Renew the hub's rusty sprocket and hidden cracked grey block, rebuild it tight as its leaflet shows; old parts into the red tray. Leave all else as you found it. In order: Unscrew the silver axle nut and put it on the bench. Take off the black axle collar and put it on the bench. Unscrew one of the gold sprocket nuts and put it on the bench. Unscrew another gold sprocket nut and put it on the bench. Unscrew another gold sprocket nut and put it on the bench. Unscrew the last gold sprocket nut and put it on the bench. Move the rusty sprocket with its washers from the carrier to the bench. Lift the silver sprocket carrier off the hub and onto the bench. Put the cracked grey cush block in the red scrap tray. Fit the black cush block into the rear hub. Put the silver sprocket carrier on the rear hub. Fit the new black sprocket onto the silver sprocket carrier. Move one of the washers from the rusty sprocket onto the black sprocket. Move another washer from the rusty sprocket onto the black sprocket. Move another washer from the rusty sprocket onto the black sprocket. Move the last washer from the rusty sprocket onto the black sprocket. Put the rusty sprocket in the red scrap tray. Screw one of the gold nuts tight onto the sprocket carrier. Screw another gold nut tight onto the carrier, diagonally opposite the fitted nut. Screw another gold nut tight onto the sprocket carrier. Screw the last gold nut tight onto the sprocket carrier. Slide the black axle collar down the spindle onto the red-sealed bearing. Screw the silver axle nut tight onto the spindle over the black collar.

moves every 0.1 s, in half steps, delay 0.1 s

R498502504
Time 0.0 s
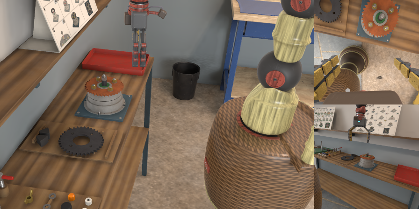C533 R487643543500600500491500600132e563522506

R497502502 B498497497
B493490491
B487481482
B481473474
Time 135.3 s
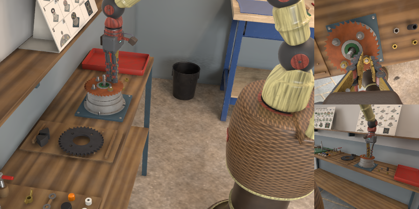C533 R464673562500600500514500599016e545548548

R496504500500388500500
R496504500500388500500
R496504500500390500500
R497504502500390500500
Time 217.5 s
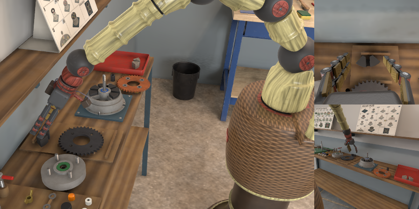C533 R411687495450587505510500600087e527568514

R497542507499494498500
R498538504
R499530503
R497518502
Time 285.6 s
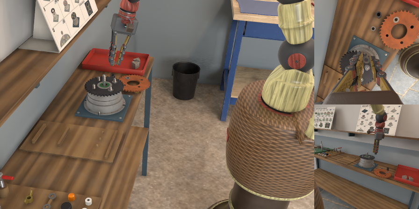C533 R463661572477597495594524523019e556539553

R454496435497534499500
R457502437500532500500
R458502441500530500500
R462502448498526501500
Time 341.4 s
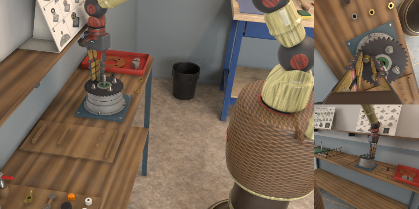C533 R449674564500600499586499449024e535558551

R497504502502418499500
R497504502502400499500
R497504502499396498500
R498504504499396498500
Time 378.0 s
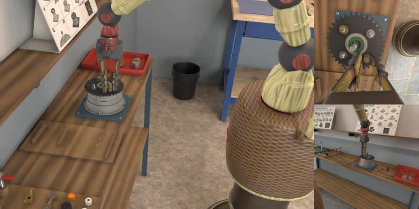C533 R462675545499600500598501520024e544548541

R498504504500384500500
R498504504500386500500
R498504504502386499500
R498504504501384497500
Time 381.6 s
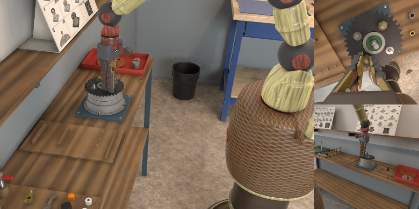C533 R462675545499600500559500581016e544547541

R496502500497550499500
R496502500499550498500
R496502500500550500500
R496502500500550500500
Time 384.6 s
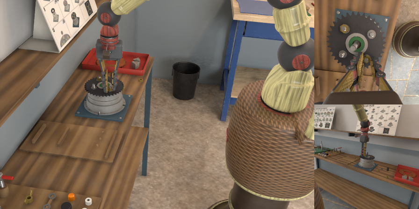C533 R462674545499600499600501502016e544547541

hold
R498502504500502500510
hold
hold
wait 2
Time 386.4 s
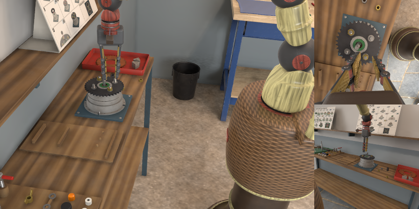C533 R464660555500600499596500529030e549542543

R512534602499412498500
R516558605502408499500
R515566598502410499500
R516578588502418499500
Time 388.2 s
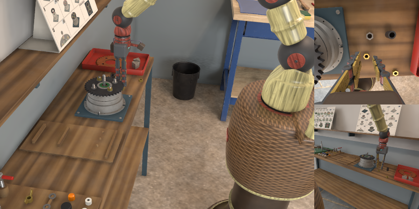C533 R471692590501600500528500596030e541560565

R497516502500558500500
R498522501500554500500
R497524502500542500500
R497526502500524500500
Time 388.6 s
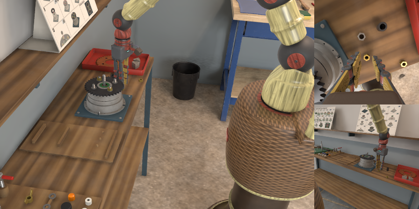C533 R471696590500600500558500581030e540562565

R495524503500510500500
R497520502
R497514502500500500481
hold
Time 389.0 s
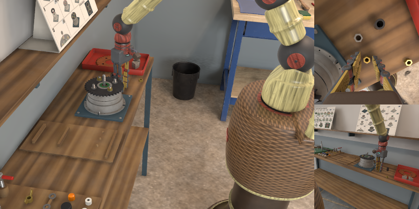C533 R471699590500600500562500578030e539564565

hold
hold
hold
hold
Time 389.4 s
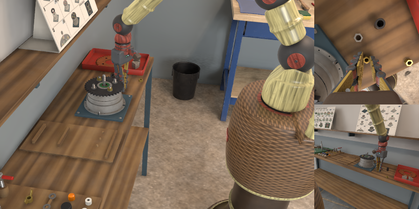C533 R471699590500600500562500579017e539564565

hold
R495504503499500498493
R495504503499500498504
R495504503500500500500
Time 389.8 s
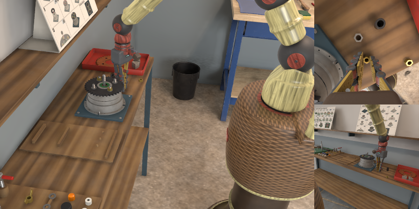C533 R471699590501600500562500579016e538564565

hold
hold
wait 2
R498498504
R498488504
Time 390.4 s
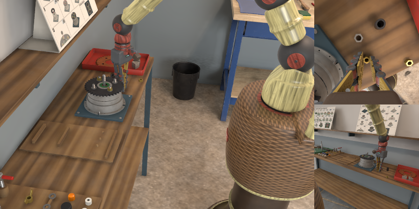C533 R471699590500600500562500579016e539564565

R497470502
R495456499500498500500
R487440489500492500500
R478430476500486500500
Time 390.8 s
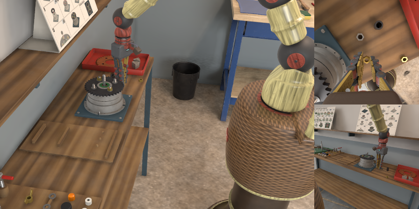C533 R471689588499600500560500580016e542558563

R468418459499478503500
R463414446499472503500
R454418435500466504500
R448430426501462506500
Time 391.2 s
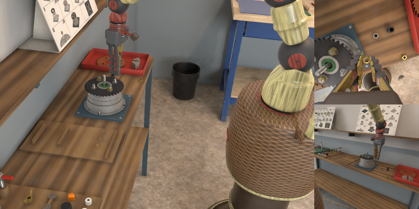C533 R463670577496600501542501591016e546549555

R445446416503462505500
R440460412503464505500
R442486411499476503500
R445508421498488501500
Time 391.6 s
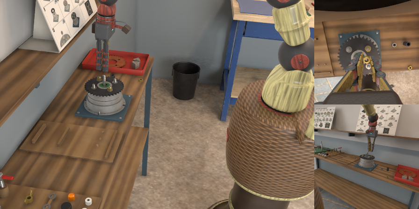C533 R452661557492600501518500598016e544547545

R461528447
R478540471498498501500
R490536492
R496526500
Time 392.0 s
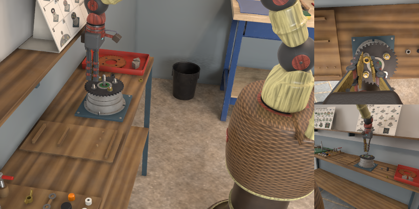C533 R446667549492600501516501599016e539551542

hold
R495508503
hold
hold
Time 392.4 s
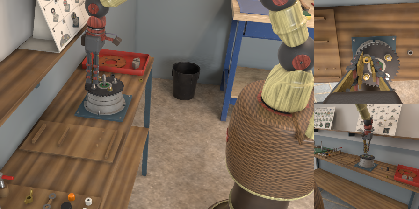C533 R446668549492600501516501599016e539551542

hold
hold
R499506503
R499512503
R497514502501500497500
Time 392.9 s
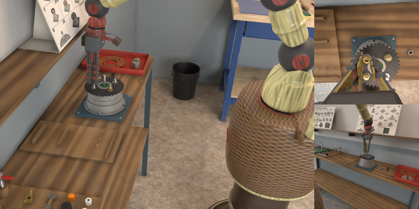C533 R446669549492600501516501599016e539551542

R497516502501500495500
R494516501500500493500
R495516503499500494500
R495516503498500492500
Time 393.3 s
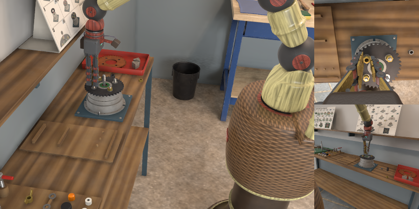C533 R446672549496600501516500599016e536554542

R495514503498500492500
R497514502500500493500
hold
hold
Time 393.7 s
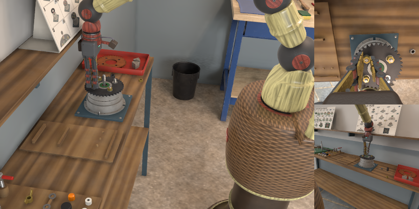C533 R446673549500600500516500599016e534557543

R497504502500500500510
R497504502499500498508
hold
R497504502500502500500
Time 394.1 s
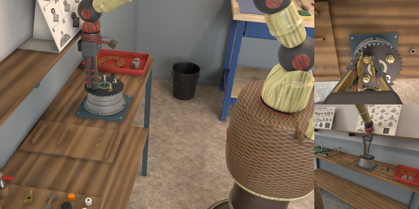C533 R446673549501600500516500599022e534557543

R497506502
R495508503500500500484
R495508503
hold
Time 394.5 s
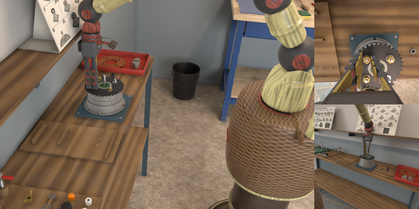C533 R446674549500600500516500599017e534557543

R497506502
R497506502500508500500
R497506502500544500493
R496506500499582498504
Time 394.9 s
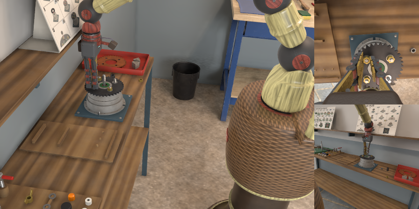C533 R446674549500600500530500595016e534557543

R496506500499600498500
R496506500500602500500
R496506500500604500500
R496506500500604500500
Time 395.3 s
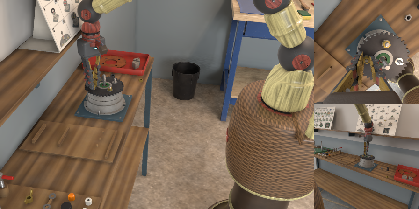C533 R446674549501600500588499548016e533558543

R496506500498604501500
R496506500498604501500
R496506500500604500500
R496506500500596500500
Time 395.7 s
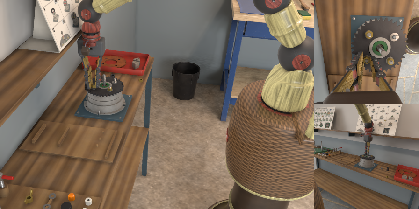C533 R446674549501600500596499472016e533557543

R496506500498560501500
hold
hold
R496506500499500498500
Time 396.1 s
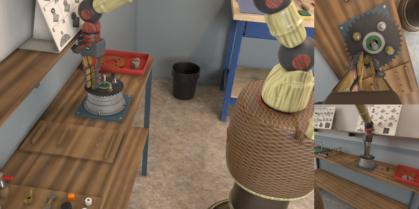C533 R446674549500600500585500448016e533557543

hold
hold
R496506500500498500510
R496506500500498500508
hold
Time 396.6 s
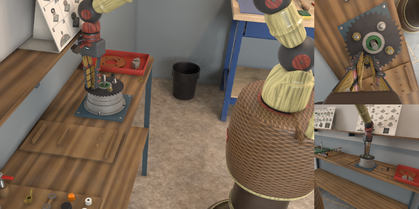C533 R446674549500600500585500448016e533557543

R496506500499492498500
R496506500499452498500
R497504502500408500500
R498502504500388500500
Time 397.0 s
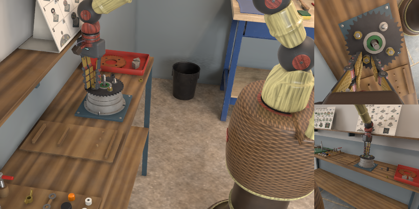C533 R446674549501600500595499470025e533558543

R498502504500384500500
R498502504499384498500
R498504504499384498500
R498506504500386500500
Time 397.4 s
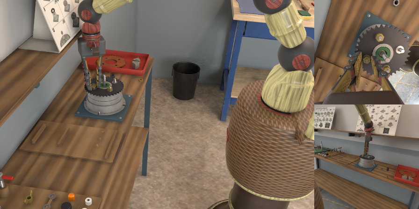C533 R446674549501600500584500554025e533557543

R498504504500386500500
R497502502500384500500
R495504503500384500500
R496506505499386498500
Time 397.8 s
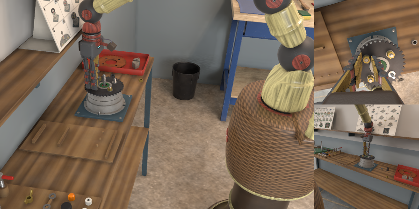C533 R446674549500600500502500600025e534557543

R496506505501386497500
R495504503500384500500
R497504502500384500500
R498502504500386500500
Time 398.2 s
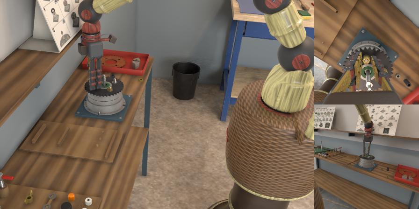C533 R446674549500600500433500574025e534557543

R495504503500386500500
R495504503500386500500
R495506503500392500486
R497504502500432500500
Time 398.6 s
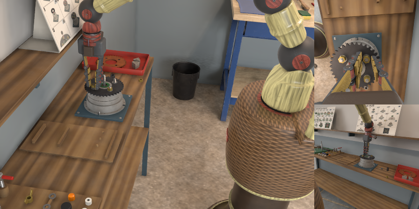C533 R446674549499600500401499488025e534557543

R497504502500476500500
hold
R497504502499510498500
R497504502499550498500
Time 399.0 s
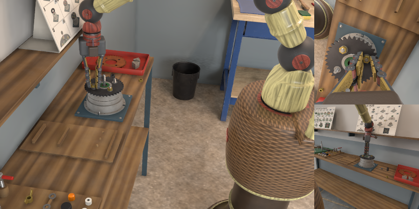C533 R446674549499600500402499478019e534557543

R498504504502592499500
R498504504502612499500
R499504503499616498494
R499504503499616498500
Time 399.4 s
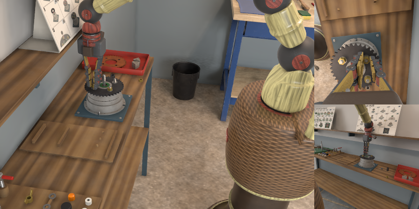C533 R446674549500600500410499544016e534557543

R499504503499614498500
R498504501500614500500
R498504501500616500500
R498504501499616498500
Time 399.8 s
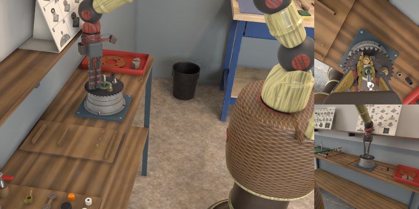C533 R446674549500600501487499599016e534557543

R498504501499614498500
R497504499500614500500
R496504500498616501500
R496504500498616501500
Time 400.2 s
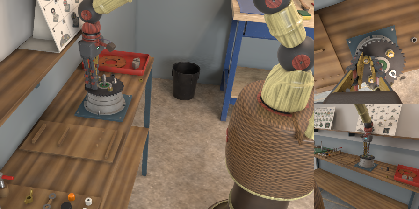C533 R446674549501600501558499581016e534557543

R494504501500616500500
R494504501500616500500
R492504502498614501500
R492504502498614501500
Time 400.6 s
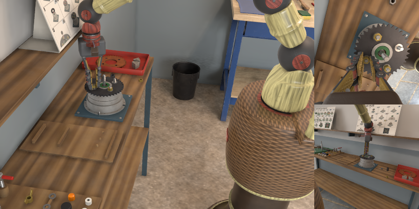C533 R446674549501600500600499497016e533557543

R492504502500608500500
R492504502500568500500
R494504501500524500500
hold
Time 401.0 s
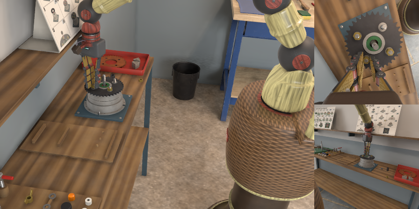C533 R446674549501600499585499448016e533558543

hold
R495504503500498500510
R495504503500498500508
hold
R494504501498492501500
R497504502500452500500
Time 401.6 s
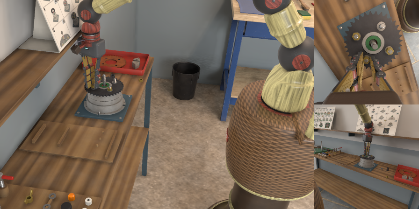C533 R446674549500600499586499450025e533558543

R499504503500408500500
R499502503500388500500
R498504504500386500500
R497504502500384500500
